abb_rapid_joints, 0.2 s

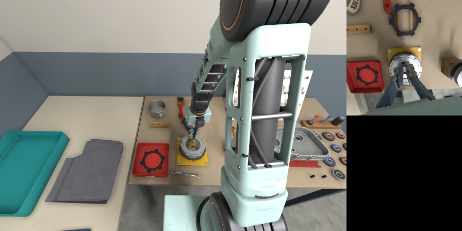R joints -9 27 -3 128 4 25 -9, 398 46 120, 0 1 -100, 21 -98 -1, 9. Torso joints 402. Base. Camera -4 137 753, 63 1 -77, 2 -100 0
MoveAbsJ [-9.4,26.8,-2.9,128.2,4.0,25.3,-9.1], vmax, fine, tool0;
g_MoveTo 9.1;
Set_torso [401.6];
Set_base [0.0,0.0,0.0];

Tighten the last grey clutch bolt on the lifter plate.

MoveAbsJ [-15.7,27.1,-10.4,128.3,11.1,25.6,12.1], vmax, fine, tool0;
g_MoveTo 6.9;
Set_base [0.0,-0.1,0.0];
